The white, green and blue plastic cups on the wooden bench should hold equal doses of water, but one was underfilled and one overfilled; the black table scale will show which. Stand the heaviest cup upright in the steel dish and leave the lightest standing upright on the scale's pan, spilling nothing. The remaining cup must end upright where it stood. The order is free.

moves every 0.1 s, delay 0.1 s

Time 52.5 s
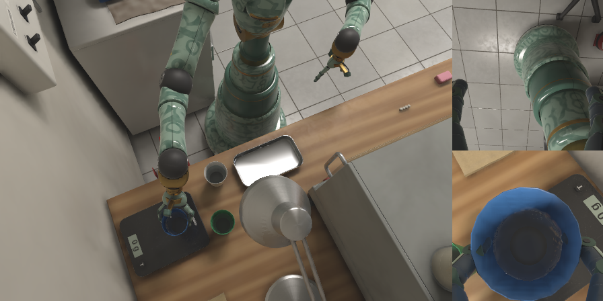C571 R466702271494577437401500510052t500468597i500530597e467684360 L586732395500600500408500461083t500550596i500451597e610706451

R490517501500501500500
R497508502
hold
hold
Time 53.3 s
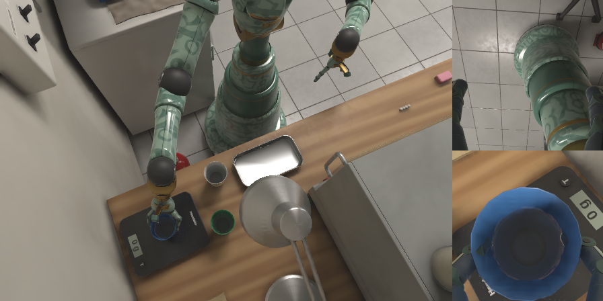C571 R460710270492577437401500512052t500468597i500530597e467684360 L586732395500600500408500461083t500550596i500451597e610706451

R501501502
R501504502
R501507501
R501509502
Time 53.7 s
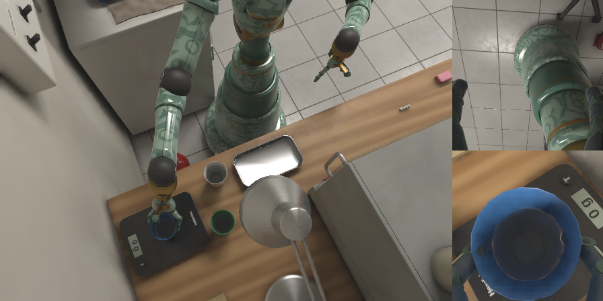C571 R460712270493577436401500512052t500468597i500530597e467684360 L586732395500600500408500461083t500550596i500451597e610706451

R501508502
R500505502499499500500t500503500
R500502502t500501500i500498500
Rt500499500i500501500
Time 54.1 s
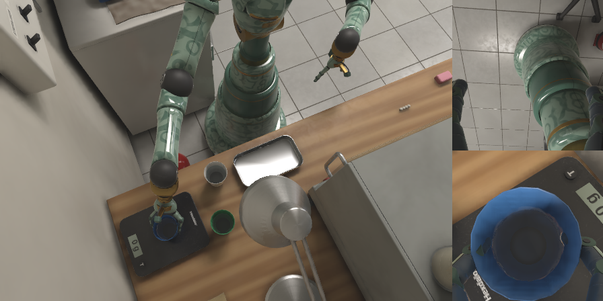C571 R460716270493577436401500511052t500468597i500530597e468685360 L587732395500600500408500461083t500550596i500451597e610706451

Rt500497500i500503500
Rt500495500i500505500
Rt500493500i500508500
Rt500495500
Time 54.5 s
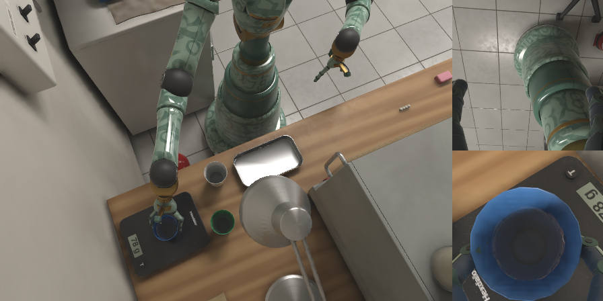C571 R460716270493576436401500511057t500465597i500533597e467685361 L587732395500600500408500461083t500550596i500451597e610706451

Rt500498500
hold
hold
hold
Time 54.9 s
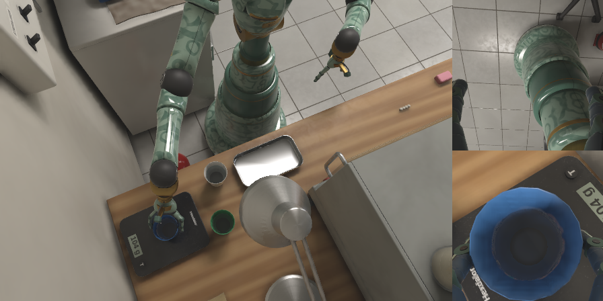C571 R460716270493576436401500511068t500461597i500539597e467685361 L587732395500600500408500461083t500550596i500451597e610706451

hold
hold
hold
R501499502
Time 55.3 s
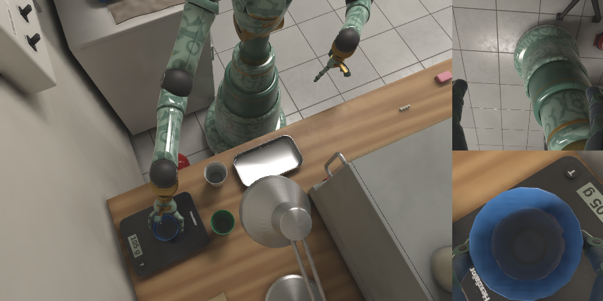C571 R460716270493576436401500511068t500461597i500539597e467685361 L587732395500600500408500461083t500550596i500451597e610706451

hold
R501498502
R501498502
hold
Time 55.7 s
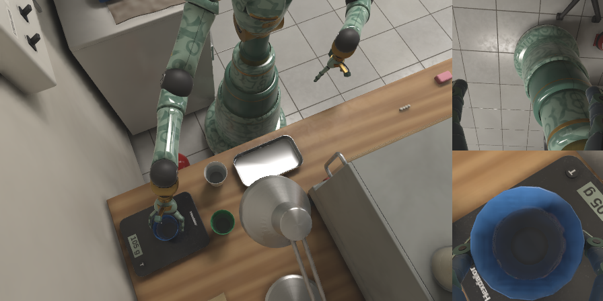C571 R460716270493576436401500511068t500461597i500539597e467685361 L587732395500600500408500461083t500550596i500451597e610706451

hold
Rt500511500i500491500
Rt500512500i500490500
Ri500490499
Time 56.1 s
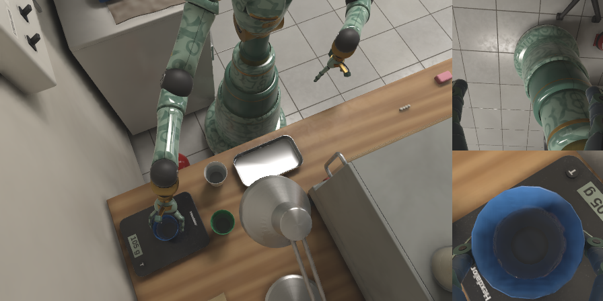C571 R460716270493576436401500511065t500462597i500538597e467685361 L587732395500600500408500461083t500550596i500451597e610706451

Rt500498500i500498500
Rt500498500i500496500
Rt500501499i500494500
Rt500504500i500494500
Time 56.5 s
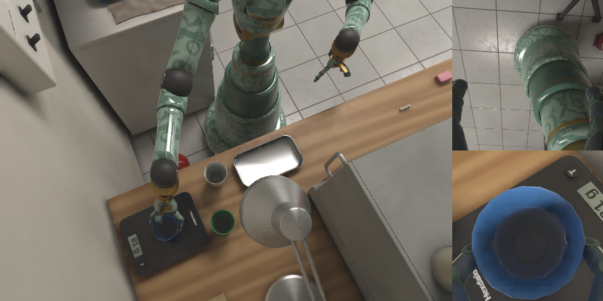C571 R460716270493576436401500511055t500467597i500533597e467685361 L586732395500600500408500461083t500550596i500451597e610706451

Rt500505500i500494500
Rt500505500i500493500
hold
R501495502
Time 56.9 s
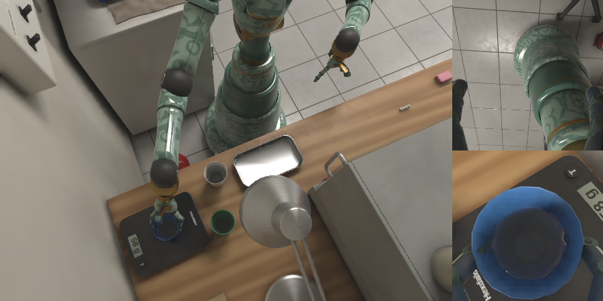C571 R460716270493576436401500511052t500468597i500531597e467685361 L587732395500600500408500461083t500550596i500451597e610706451

R503489502
R509479503
R519468504500499500500
R529464505
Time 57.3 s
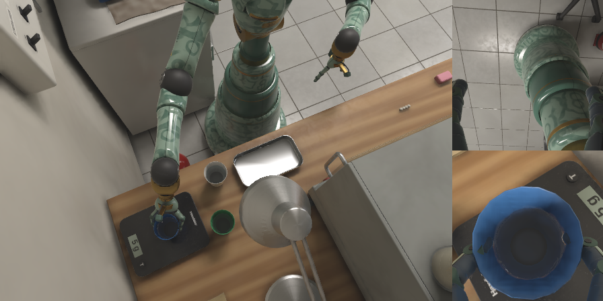C571 R462711270493576436401500511052t500469597i500531597e467685361 L586732395500600500408500461083t500550596i500451597e610706451

R538465506500498500500e508496494
R545470506500497500500
R548475506
R550480507500498500500
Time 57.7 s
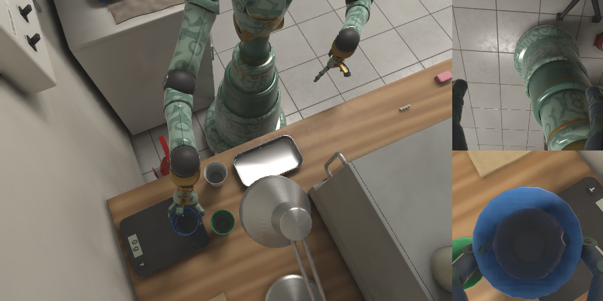C571 R478697272495577436400500508052t500469597i500531597e471684359 L586732395500600500408500461083t500550596i500451597e610706451

R551486508500497500500
R552495508500497500500
R551505509500497500500
R547516510
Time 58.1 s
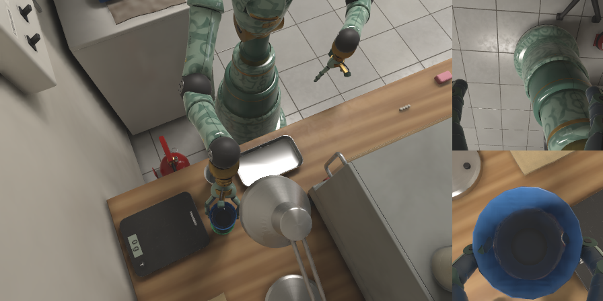C571 R501691274497577436400500504051t500469597i500531597e481685356 L587732395500600500408500461083t500550596i500451597e610706451

R540528509500498500500e519510505
R531538508
R520544506500499500500
R511542505
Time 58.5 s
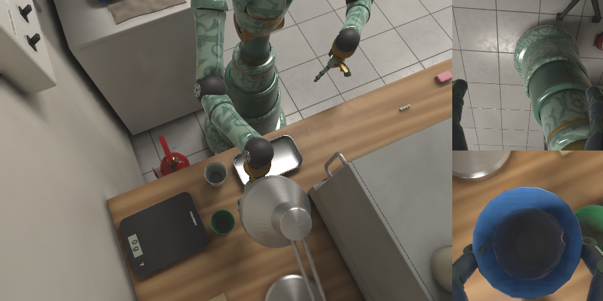C571 R519703277499577436400500501051t500469597i500531597e490689358 L587732395500600500408500461083t500550596i500451597e610706452

R505532503
R501521502
R500512502
R499506501t500502500i500497500
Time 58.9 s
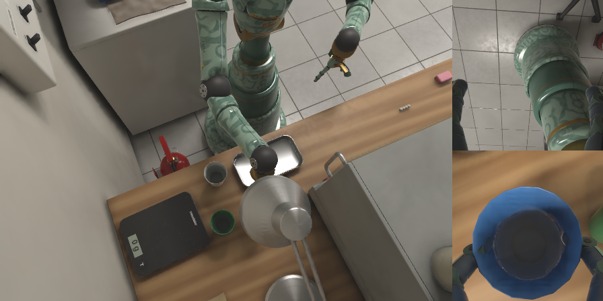C571 R522718278499577436400500501051t500469597i500531597e493694361 L587732395500600500408500461083t500550596i500451597e610706452

Rt500501500i500499500
Rt500498500i500502500
Rt500496500i500504500
Rt500491500i500510500
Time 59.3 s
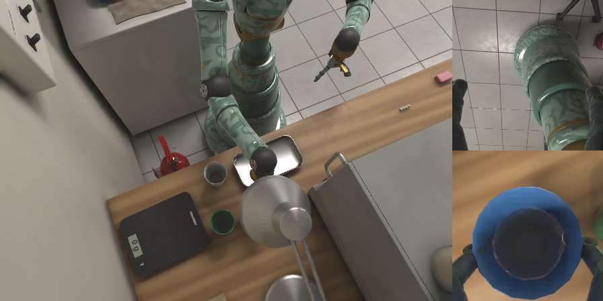C571 R522720278499577436400500501053t500468597i500532597e493694362 L587732395500600500408500461083t500550596i500451597e610706452

Rt500490500i500511500
hold
hold
hold
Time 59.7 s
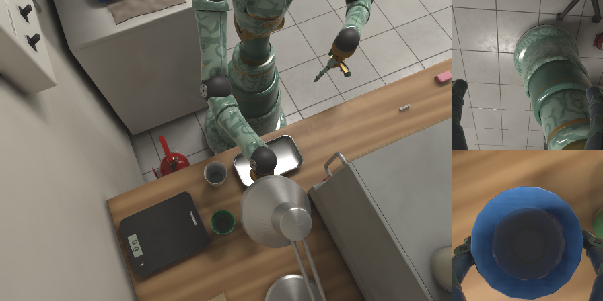C571 R522720278499577436400500501073t500458597i500542597e493694362 L587732395500600500408500461083t500550596i500451597e610706451

hold
hold
hold
hold
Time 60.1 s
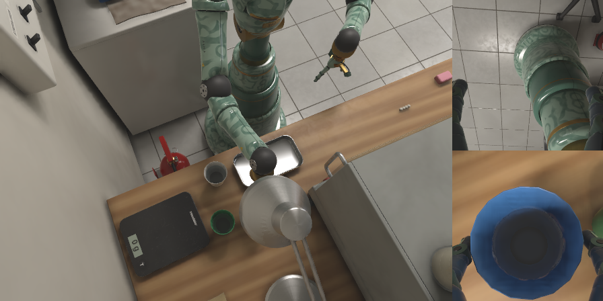C571 R522720278499577436400500501076t500457597i500543597e493694362 L587732395500600500408500461083t500550596i500451597e610706451

hold
hold
hold
hold
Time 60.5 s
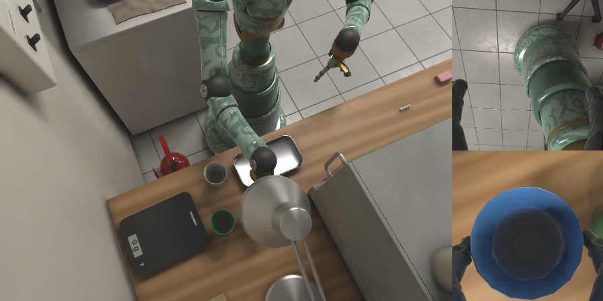C571 R522720278499577436400500501076t500457597i500543597e493694362 L587732395500600500408500461083t500550596i500451597e610706451

R498497507500497500500t500497500i500502500
R496494516499494500500t500495500i500505500
R488491526499492500500e472513513
R480488533500491499500t500496500i500504500e462512517
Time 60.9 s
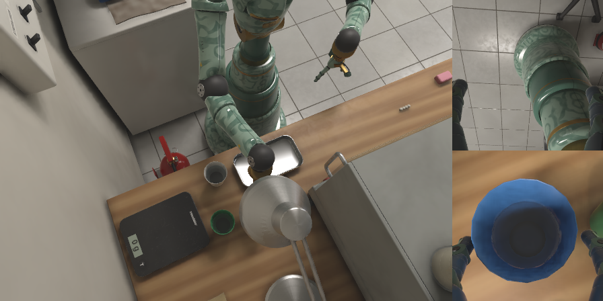C571 R522719281502576435400500496081t500454597i500546597e490697364 L587732395500600500408500461083t500550596i500451597e610706452

R470483531501489499500t500498500
R462479526500488500500
R459478524500488500500
R460479524500489500500
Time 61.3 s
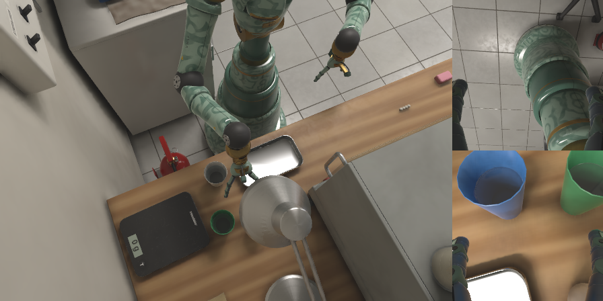C571 R509712294513576437402500480083t500450596i500550597e471700371 L587732395500600500408500461083t500550596i500451597e610705452

R464484527500490500500
R469489530500492500500
R478493525500495500500
R488497517
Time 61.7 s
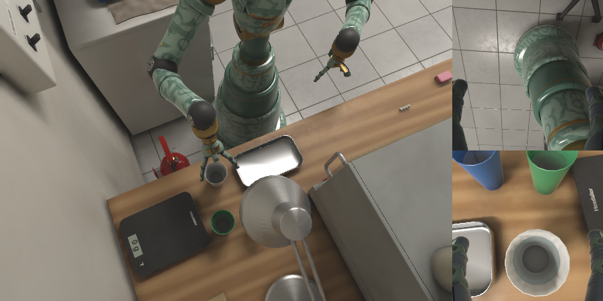C571 R494705306522576439406500466083t500450597i500550597e453696382 L587732395500600500408500461083t500550596i500451597e610705451

R495499509
hold
hold
R501503500t500501500i500498500
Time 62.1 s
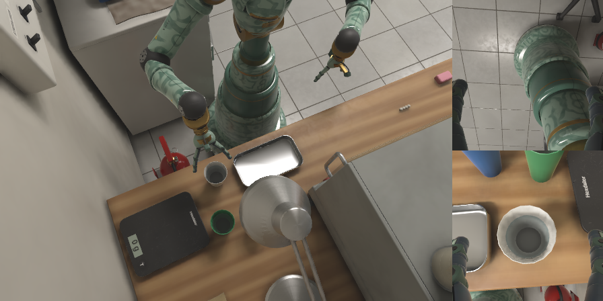C571 R490705310523576440407500464083t500450597i500550597e449696386 L587732395500600500408500461083t500550596i500451597e610705451

R501509499t500505502i500492502
R502517498t500503500i500497500
R503524497t500503501i500496501
R504525497t500503501i500496501e505505502
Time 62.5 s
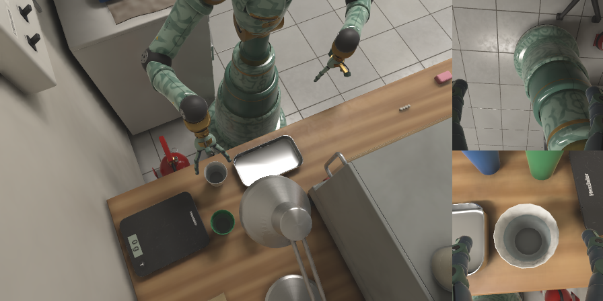C571 R491709310523576440407500464080t500454598i500545598e450697387 L587732395500600500408500461083t500550596i500451597e610705451

R503522497t500503499i500498499e504504501
R502516498500500501500t500502499
R501510499
R501504500t500503499i500498499
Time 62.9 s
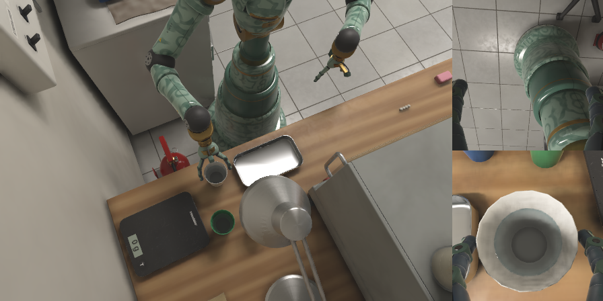C571 R492719308523577440407500464074t500457597i500542598e452700388 L587732395500600500408500461083t500550596i500451597e610706451

Rt500503501i500496501
Rt500504501i500494501
Rt500507500i500493500
Rt500509499i500491499
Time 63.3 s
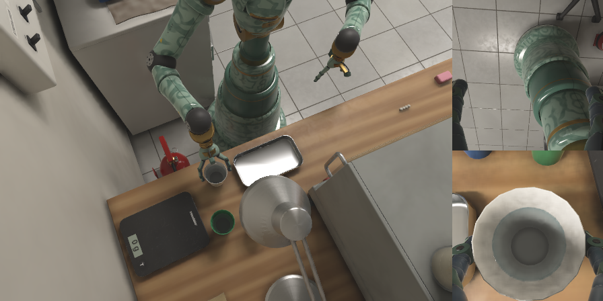C571 R492720307523577440407499464068t500460597i500539598e453700388 L587732395500600500408500461083t500550596i500451597e610706451

Rt500508499i500492499
Rt500507499i500498499
Rt500499500i500498500
Ri500494500
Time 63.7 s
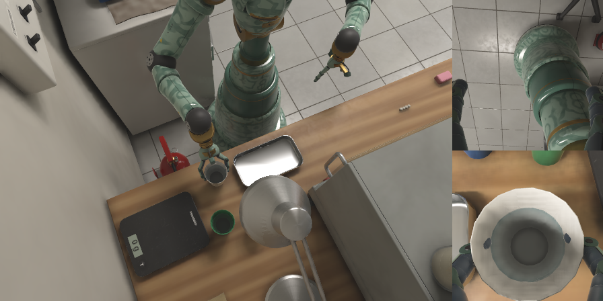C571 R492720307523577440407500464054t500468597i500532597e453700388 L587732395500600500408500461083t500550596i500451597e610706451

Rt500497500i500492500
Rt500502500i500491499
Rt500505500
Rt500507500
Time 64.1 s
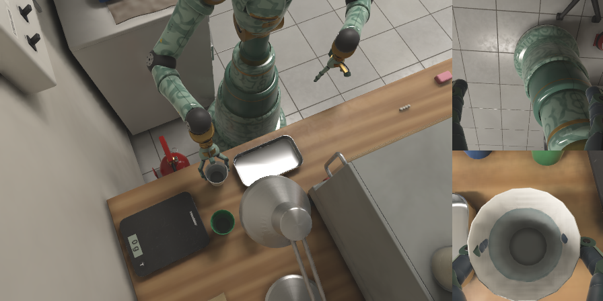C571 R492720307523577440407500464054t500465596i500530597e453700388 L587732395500600500408500461083t500550596i500451597e610706451

hold
R499498500
R497494497500502499500t500504500i500493500
R493488492500505499500
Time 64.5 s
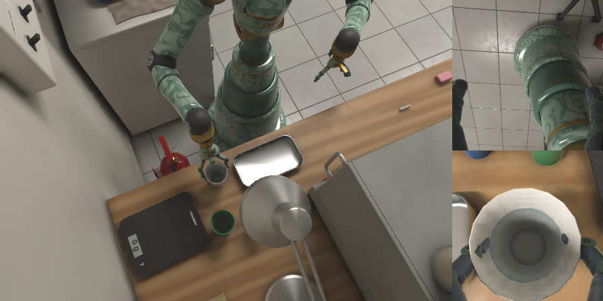C571 R492720307523577440407500464052t500467596i500530597e453700387 L587732395500600500408500461083t500550596i500451597e610706451

R486483481500509500500
R478480470500513500500
R472481465500515500500
R468484463500516500500
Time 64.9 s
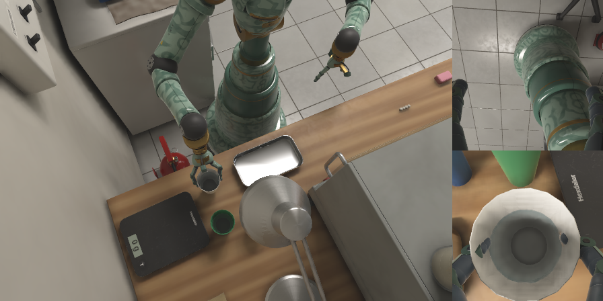C571 R486714299515577438403501477052t500467596i500529597e455698381 L587732395500600500408500461083t500550596i500451597e610706451

R466488463500515500500
R466492463499513500500
R467496464499511501500
R469499466500510500500
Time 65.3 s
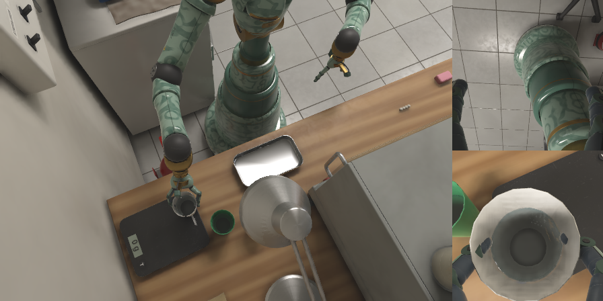C571 R471709281501577436400501499052t500467596i500529597e460691370 L586732395500600500408500461083t500550596i500451597e610706451

R478501476500508500500
R488503487500505501500
R494502496
hold
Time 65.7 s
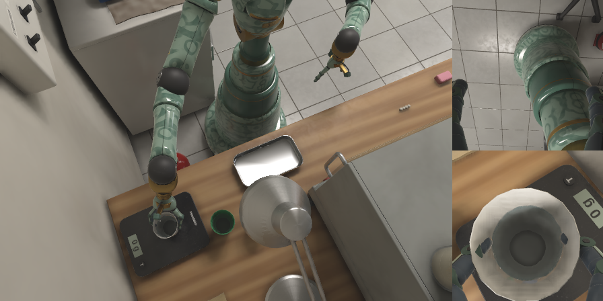C571 R460710270493577436401500511051t500467596i500529597e466684360 L586732395500600500408500461083t500550596i500451597e610705452

hold
hold
hold
R501498501
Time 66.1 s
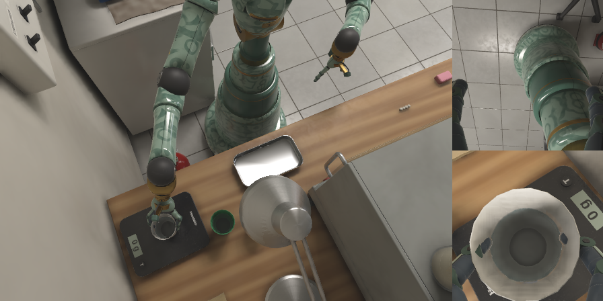C571 R460710270493577436401500511051t500467596i500529597e466683360 L586732395500600500408500461083t500550596i500451597e610705452

hold
hold
R501499502
hold
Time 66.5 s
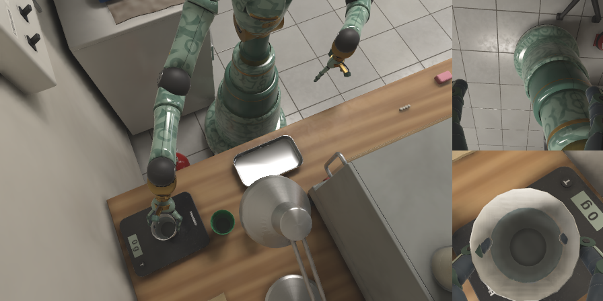C571 R460710269493577436401500511051t500467596i500529597e466683360 L586732395500600500408500461083t500550596i500451597e610705451

hold
R501501502
R501504502
R500507502499501499500
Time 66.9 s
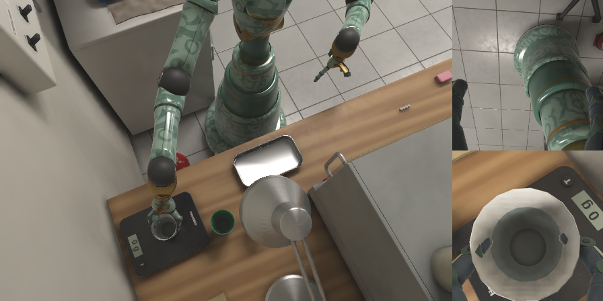C571 R460711269493577436401500511051t500467596i500529597e466683360 L586732395500600500408500461083t500550596i500451597e610705451

R500509502
R501508502
R501505502i500495500
Rt500501500i500498500
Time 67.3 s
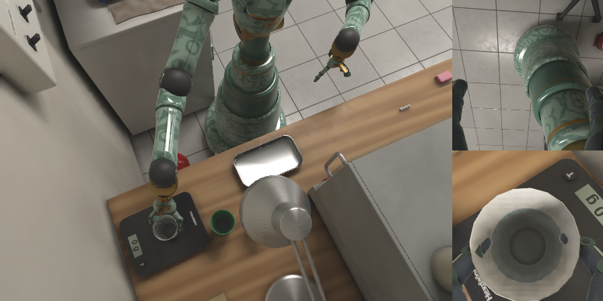C571 R460715270493576436401501512051t500467596i500529597e467685361 L586732395500600500408500461083t500550596i500451597e610706452

Rt500499500i500501500
Rt500496500i500503500
Rt500495500i500505500
Rt500492500i500509500
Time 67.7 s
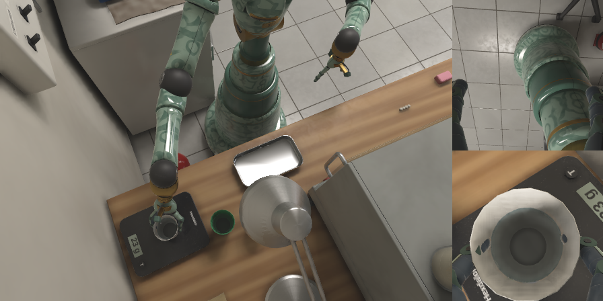C571 R460716270493576436401501512055t500466596i500531597e467685361 L586732395500600500408500461083t500550596i500451597e610705452

R500499502t500495500
Rt500498500i500505500
Rt500501500
hold
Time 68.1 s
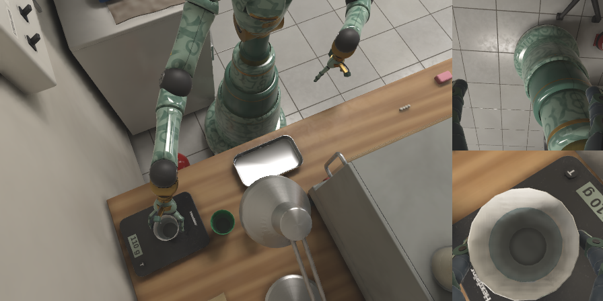C571 R460716270493576436401501512069t500459596i500539597e467685361 L587732395500600500408500461083t500550596i500451597e610705451

hold
hold
Rt500506500i500495500
Rt500512500i500489500
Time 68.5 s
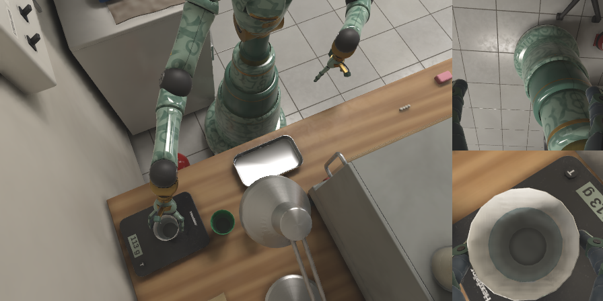C571 R460716270493576436401501512068t500460596i500539597e467685361 L587732395500600500408500461083t500550596i500451597e610705451

hold
Rt500499500i500498500
Rt500499500i500496500
Rt500501500i500495500
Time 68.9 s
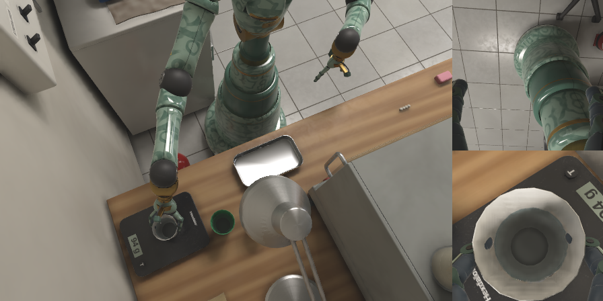C571 R460716270493576436401501512054t500468597i500533597e467685361 L587732395500600500408500461083t500550596i500451597e610706451

Rt500504500i500494500
Rt500505500i500494500
Ri500493500
hold
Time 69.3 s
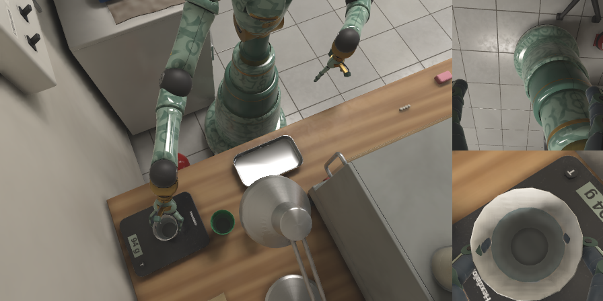C571 R460716270493576436401501512053t500467597i500531597e467685361 L587732395500600500408500461083t500550596i500451597e610705451

R501498502
R505494506500498501500
R510490510500495501500
R520487519500492501500
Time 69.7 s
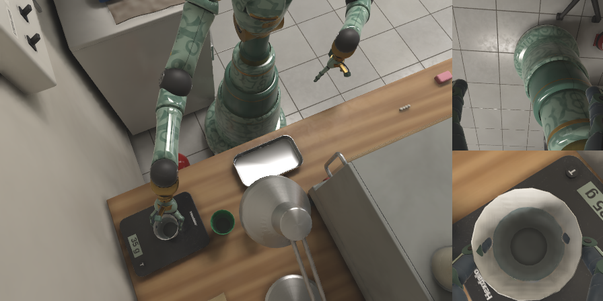C571 R461715270493576436401500511052t500468597i500531597e466686361 L587732395500600500408500461083t500550596i500451597e610706451

R530486529500489501500e484514519
R537487534500487500500e484513520
R541490535500485499500
R543493534500484500500
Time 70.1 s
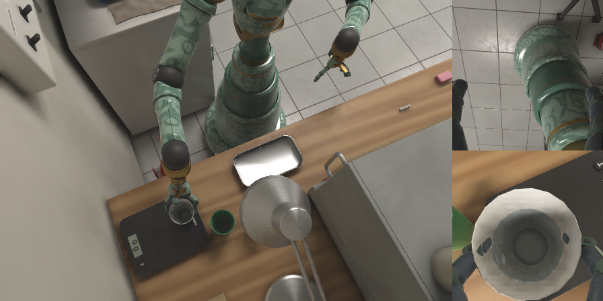C571 R473710281503577436400499495052t500468597i500531597e460691369 L586732395500600500408500461083t500550596i500451597e610706451

R544496532500484500500
R544498531500484500500
R545499530500484500500
R545499530501485500500
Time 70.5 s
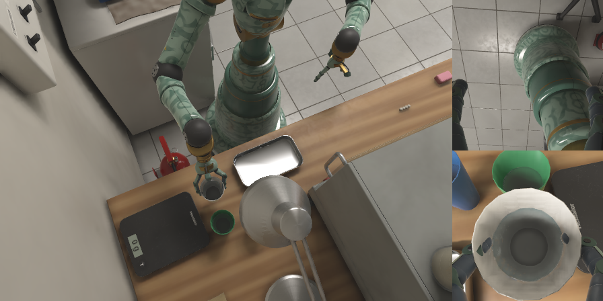C571 R493708295518577438404499471052t500468597i500531597e459696375 L587732395500600500408500461083t500550596i500451597e610706451

R545499530500486500500e508506502
R545499530500486499500e509506501
R544499531500487499500
R542500530500489500500
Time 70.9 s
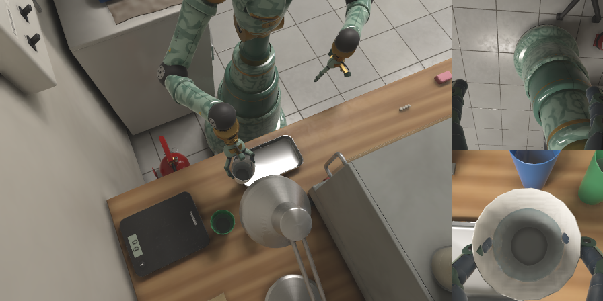C571 R513708308532577444413500450052t500468597i500531597e462700377 L587732395500600500408500461083t500550596i500451597e610705451

R538500527500490500500
R527502520500491500500
R515503512500494500500
R506502506500497500500
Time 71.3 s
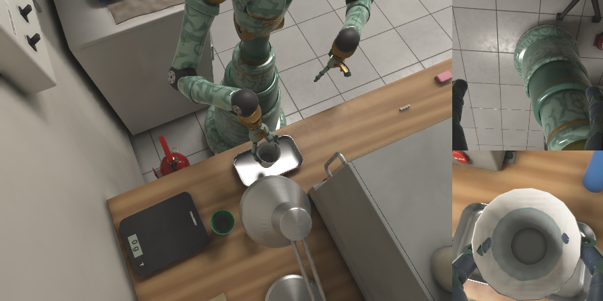C571 R530709319540577450422499437052t500468597i500531597e469703377 L587732395500600500408500461083t500550596i500451597e610705451

hold
hold
hold
hold
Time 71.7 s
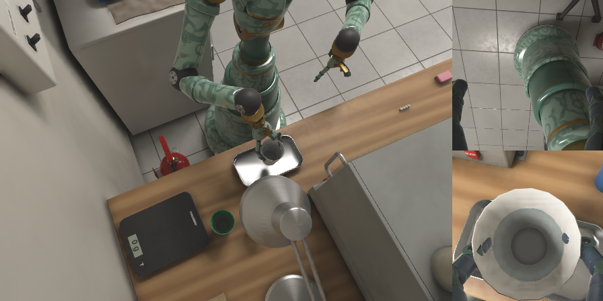C571 R531710320541577451424499435052t500468597i500531597e469704377 L587732395500600500408500461083t500550596i500451597e610705451

hold
R499499501
hold
R499499501
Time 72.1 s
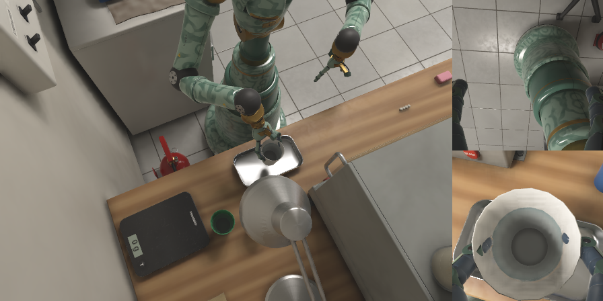C571 R531710320541577451424499435052t500468597i500531597e469704377 L587732395500600500408500461083t500550596i500451597e610705451

hold
hold
R500504501
R500510501501500499500
